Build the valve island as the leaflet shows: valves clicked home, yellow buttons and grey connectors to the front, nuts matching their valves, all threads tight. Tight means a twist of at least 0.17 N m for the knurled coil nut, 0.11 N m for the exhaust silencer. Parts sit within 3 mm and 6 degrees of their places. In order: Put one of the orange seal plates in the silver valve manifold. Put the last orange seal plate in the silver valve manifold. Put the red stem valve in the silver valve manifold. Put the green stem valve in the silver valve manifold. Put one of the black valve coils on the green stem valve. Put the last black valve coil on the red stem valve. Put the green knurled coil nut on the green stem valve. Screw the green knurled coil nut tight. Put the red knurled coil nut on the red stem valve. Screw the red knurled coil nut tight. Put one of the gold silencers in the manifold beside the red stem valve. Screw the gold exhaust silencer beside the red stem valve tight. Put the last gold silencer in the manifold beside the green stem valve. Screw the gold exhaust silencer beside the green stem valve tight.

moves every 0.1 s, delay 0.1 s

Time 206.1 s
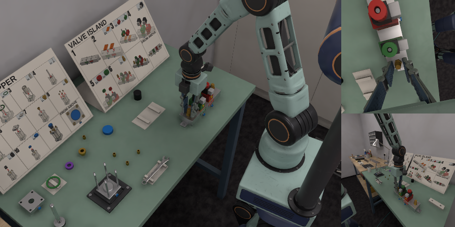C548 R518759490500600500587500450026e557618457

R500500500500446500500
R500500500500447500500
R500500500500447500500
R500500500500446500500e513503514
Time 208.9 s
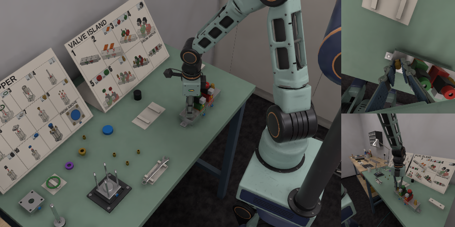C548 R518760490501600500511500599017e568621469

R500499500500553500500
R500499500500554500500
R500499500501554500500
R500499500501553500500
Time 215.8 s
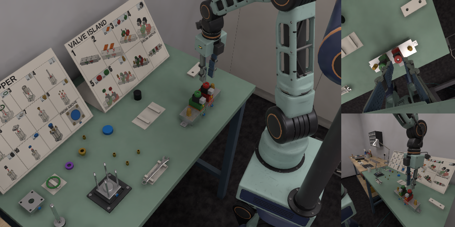C548 R534734512500600500571500571034e572612452

R500480500500469499500
R500487500499481499500
R499494500499491500500
hold
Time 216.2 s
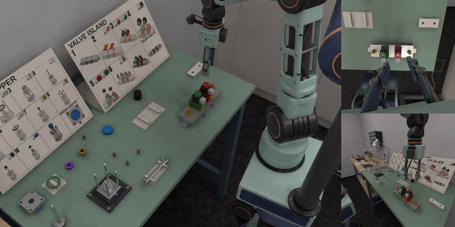C548 R534725512500600500531500595049e575611448

hold
hold
hold
hold
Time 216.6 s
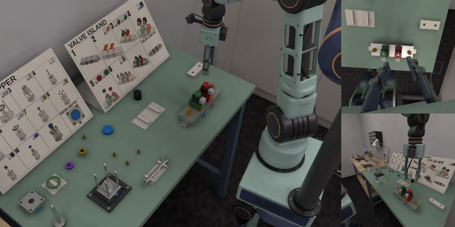C548 R534724512500600500529500596049e575611448

hold
hold
hold
hold
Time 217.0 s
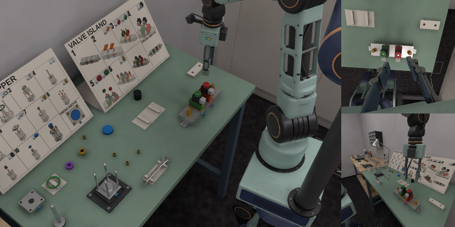C548 R534724512500600500529500596049e575611448

done
